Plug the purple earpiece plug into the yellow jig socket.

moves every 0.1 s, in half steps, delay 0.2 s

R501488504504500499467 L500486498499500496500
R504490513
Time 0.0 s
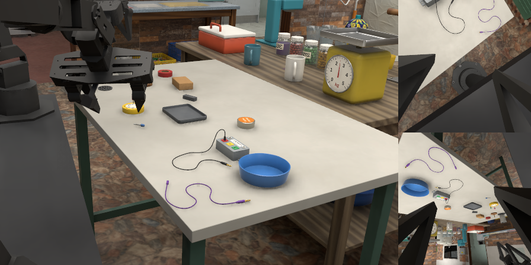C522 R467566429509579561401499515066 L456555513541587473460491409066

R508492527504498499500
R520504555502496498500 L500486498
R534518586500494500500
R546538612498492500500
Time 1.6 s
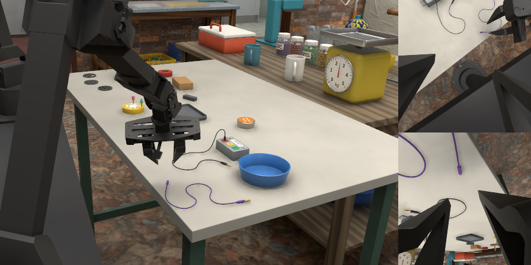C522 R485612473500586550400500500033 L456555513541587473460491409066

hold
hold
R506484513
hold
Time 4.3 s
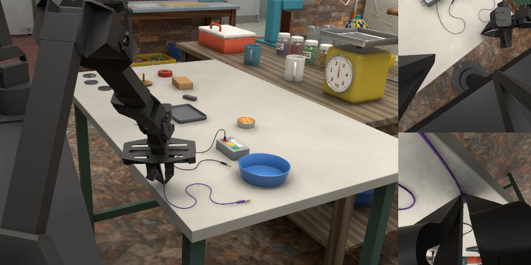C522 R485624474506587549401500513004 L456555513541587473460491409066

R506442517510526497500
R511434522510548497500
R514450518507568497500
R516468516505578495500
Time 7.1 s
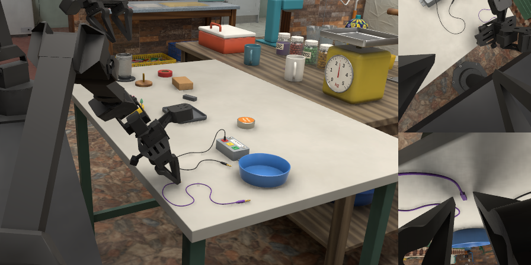C522 R492624473548587512475501597022 L456555513541587473460491409066

R490404486511492494500
R490374470513482492500 L502488498
R498364447514470490500 L512492490500498498500
R509370423512462490500 L524498475502492498500
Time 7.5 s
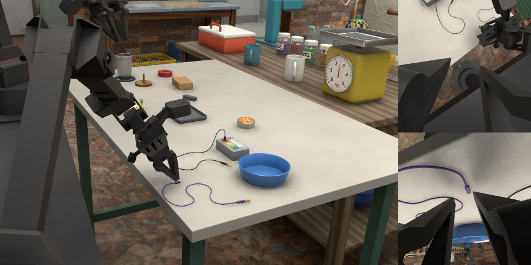C522 R491620471549586513473501596022 L456555512541587473460491409033

R519384396512458490500 L543514452504482501500
R528396375512456490500 L557530427508472503500
R531410355512458490500 L571552411510462503500
R531422345512460490500 L579570402514456502500
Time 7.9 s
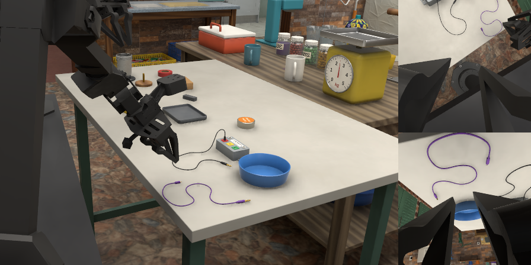C522 R491603457549583527453500588022 L459558509541588478467492406033

R526438346511468492500 L581586401515452496500
R525452358511478492500 L583596403516452490500
R518468389511488495500 L580604407514452484500
R511478423508494497500 L575610412513454480500
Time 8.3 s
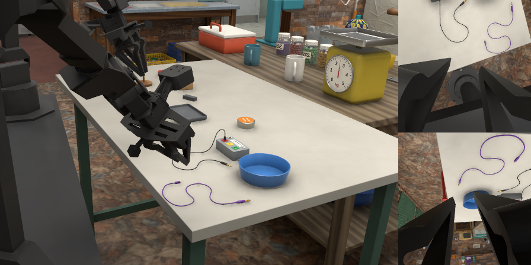C522 R496593432545580540434500575022 L472572494542591496494498400033

R506486456 L568618421510458473500
L559622430508464471500
L549616438504472470500
L542602447500480472500
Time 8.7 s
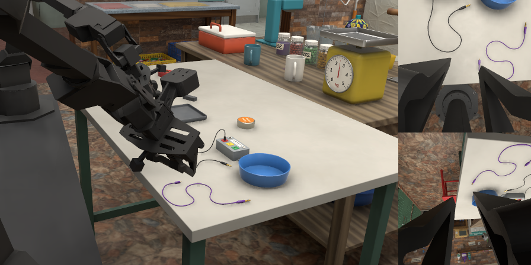C522 R498591420545578543432499573022 L483594481548586516523505403033

L532580460498486475500
L524560473497492479500
L517536480498496484500
L514516486498498488500
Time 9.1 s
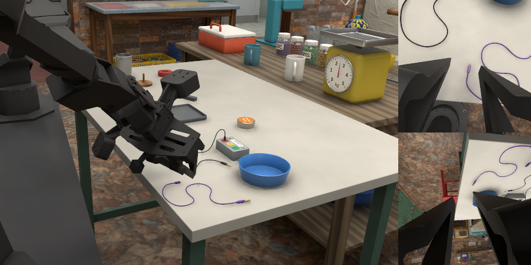C522 R498591419545578543432499573022 L488613474556579524536503407033

L510500485
hold
L508482487
hold
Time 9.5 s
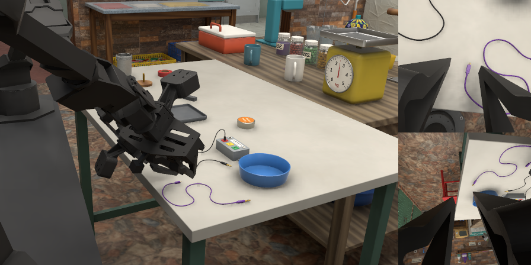C522 R498591419545578543432499573022 L489619474559577526539502408033

hold
L508492489497504495485
L509502491497506495500
L509508491497508495500
L507510495
L507508495496506497500
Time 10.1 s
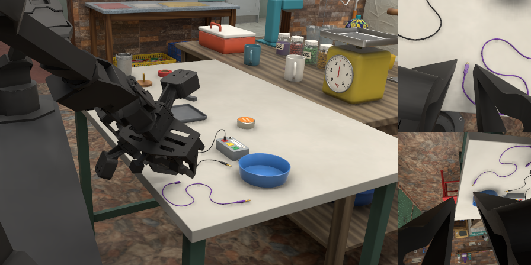C522 R498591419545578543432499573022 L489620473560576525537501407018

L507504497
L508500497
hold
hold
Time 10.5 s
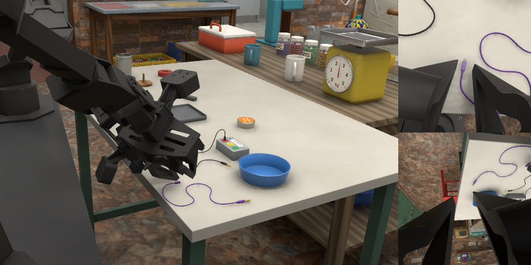C522 R498591419545578543432499573022 L489623472561576522534500406018

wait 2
L506492499
L506496499
L506500499
L504502501
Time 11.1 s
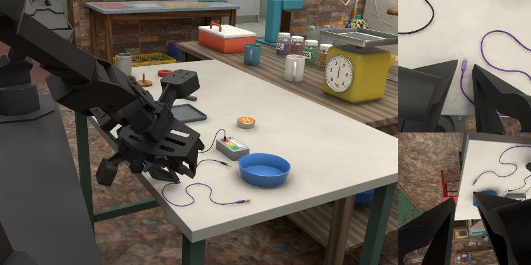C522 R498591419545578543432499573022 L490624472561576522534500406018

L504502501
L502504502
hold
hold
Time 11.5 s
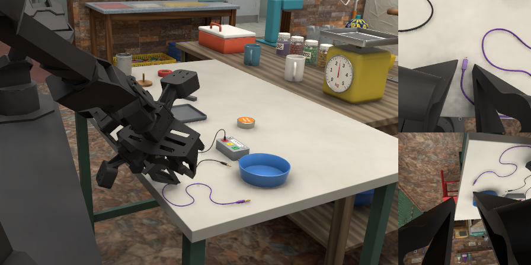C522 R498591419545578543432499573022 L490625472561576522534500406018

L502498500500500500482
hold
hold
hold
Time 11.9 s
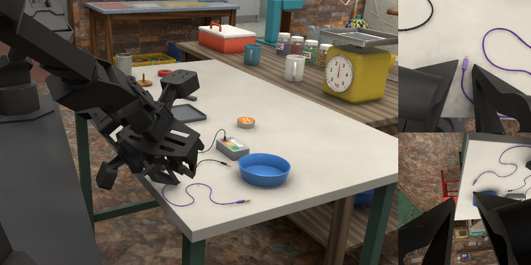C522 R498591419545578543432499573022 L490626472562576522534500406003

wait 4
L507462491491496495500
L514426484482488487500
L520400487468472481500
L527376492457458478500
L534368501445444472500
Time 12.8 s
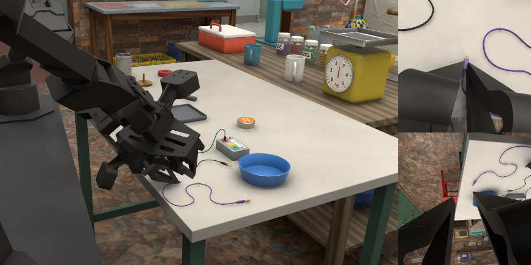C522 R498591419545578543432499573022 L489625472562576522535499406004

L542374514440434471500
L549384525434426468500
L556390534428422465500
L561394541423416463500
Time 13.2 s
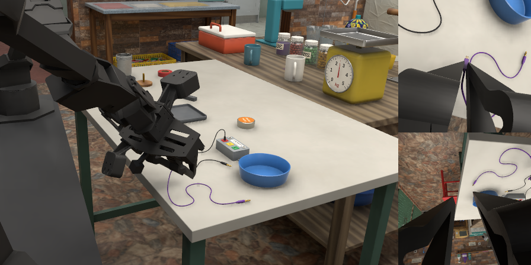C522 R498591419545578543432499573022 L492615473563574522559473424004

L564398548421414460500
L567402554419412460500
L568408560415410457500
L569414565414408455500
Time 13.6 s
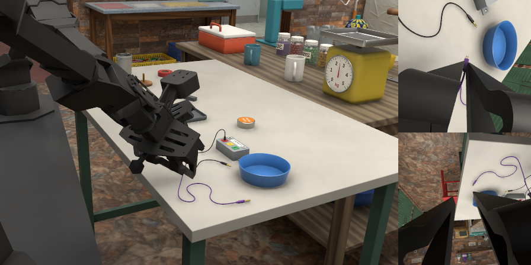C522 R498591419545578543432499573022 L500607479564573525577441475004

L569424569416410453500
L564448574421412456500
L556474577425414459500
L552484574429416459500
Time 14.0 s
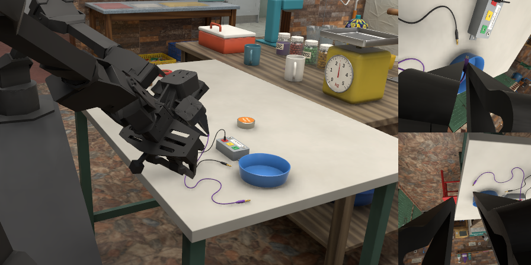C522 R498591419545578543432499573022 L509603490564571528557431544004

L546490571431420462500
L541500565435426462500
L536508558440432465500
L529514549448440468500
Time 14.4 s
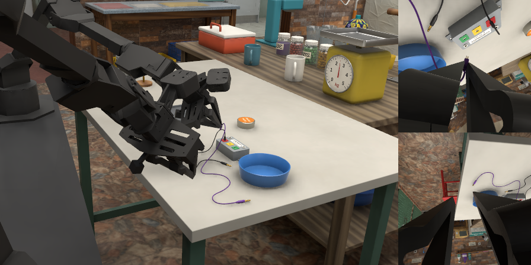C522 R498591419545578543432499573022 L517602503565569531508453588004

L523514540456450471500
L516514527467462477500
L512512518476472482500
L508508511484482488500
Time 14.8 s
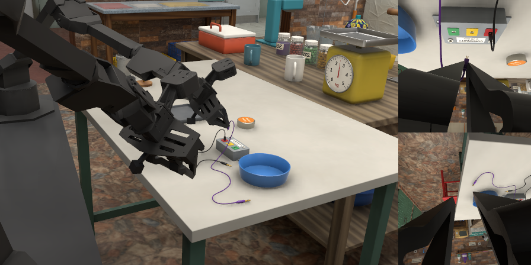C522 R498591419545578543432499573022 L521605511565568533467486593004

L505502507489490492500
hold
hold
hold
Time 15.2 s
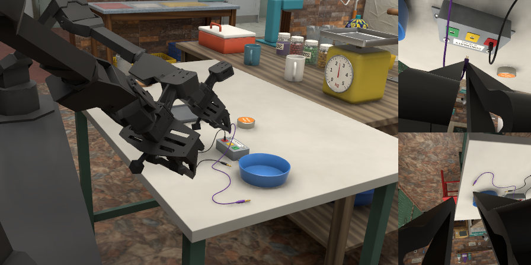C522 R498591419545578543432499573022 L522608513566567534454500589004

hold
L506498501501500494500
L506506501501502492500
L504514501501504490500
L504514499
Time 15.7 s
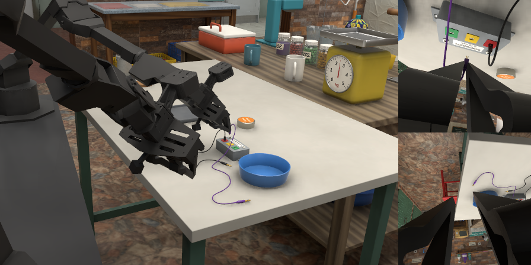C522 R498591419545578543432499573022 L522609513566567534453501588004

L502512498501504492500
L503508496501504494500
L503502496501504494500
hold
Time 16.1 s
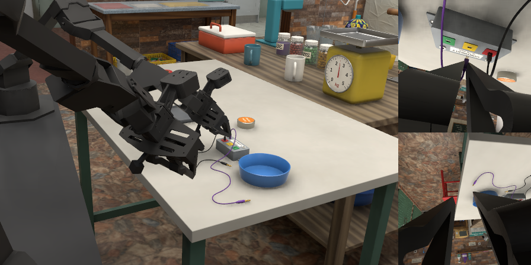C522 R498591419545578543432499573022 L523613514568565534454502589004

hold
hold
L505488495
L507488493
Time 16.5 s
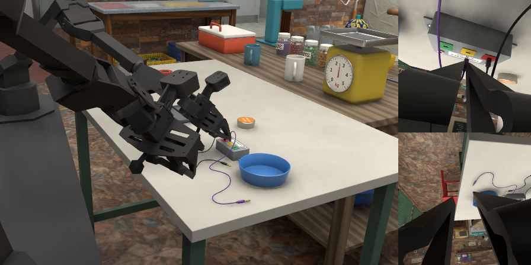C522 R498591419545578543432499573022 L523614514570564534455502589004

hold
L509486491499502496500
L509484493499502496500
hold
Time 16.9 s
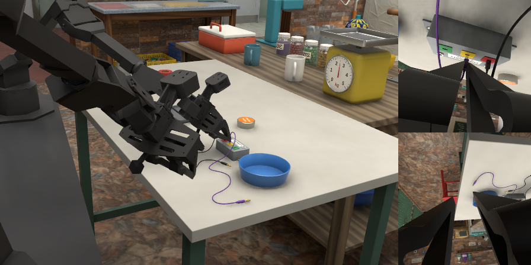C522 R498591419545578543432499573022 L523615514569564534455501590004

hold
L507484491
L508486489
L508488489
L508490489
L506494489
L501500490498500498500
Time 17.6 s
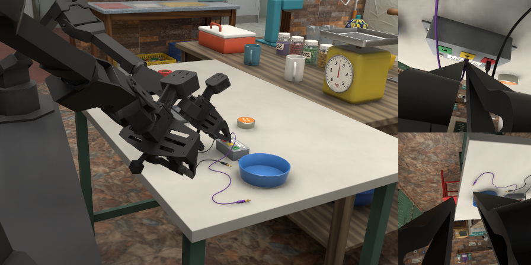C522 R498591419545578543432499573022 L523615514569564534456501590004

L497512495498500502500
L490522499497500506500
L490524501
L490522501499498506500
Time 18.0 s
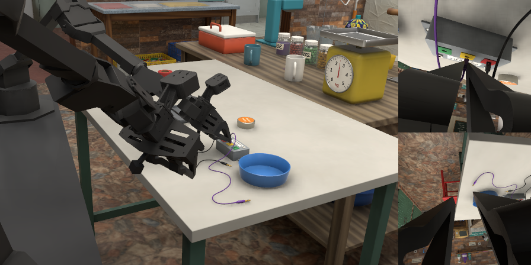C522 R498591419545578543432499573022 L523616514570563534455501590004

hold
L490522501
hold
hold
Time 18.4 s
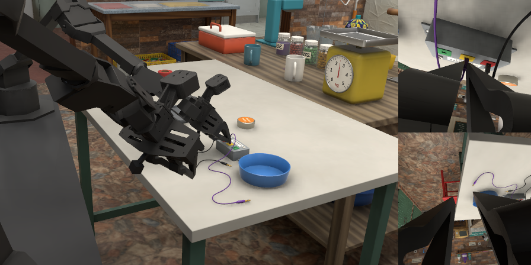C522 R498591419545578543432499573022 L523616514569564534456501590004

L501482494498500498500
L512452490497502492500
L514446490495502489500
L511450492
L504478499497500495500
L499504508500498502500
L497510510499498504500
L497512510
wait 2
L504486501498498498512
L509466495497500493500
L509460493
